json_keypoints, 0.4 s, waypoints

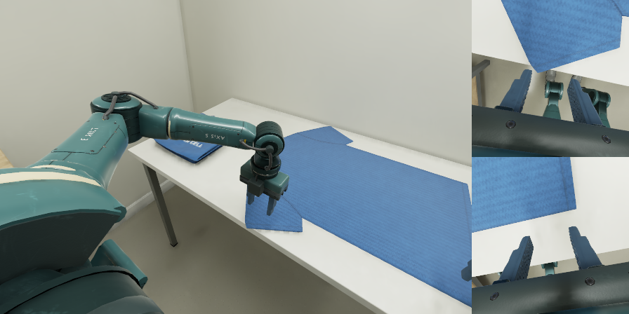R 533 -233 896, -1 -1 -100, 0 -100 1, 50. L 434 224 891, -1 1 -100, 0 -100 -1, 50. Base. Head 37 37. Camera 99 52 1336, 63 48 -61, 60 -80 0
{"right": {"points": [534.2, -232.1, 1016.3, 532.7, -197.9, 896.1, 532.8, -267.7, 896.5]}, "left": {"points": [435.5, 223.5, 1011.5, 434.2, 189.1, 891.3, 434.2, 259.1, 891.7]}, "base": [0.0, 0.0, 0.000], "head": [0.649, 0.651]}

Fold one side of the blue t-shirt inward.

{"right": {"points": [549.3, -235.3, 956.6, 548.5, -201.2, 836.4, 548.6, -271.0, 836.9]}, "left": {"points": [445.2, 232.3, 956.2, 444.2, 198.0, 836.0, 444.2, 268.0, 836.4]}}
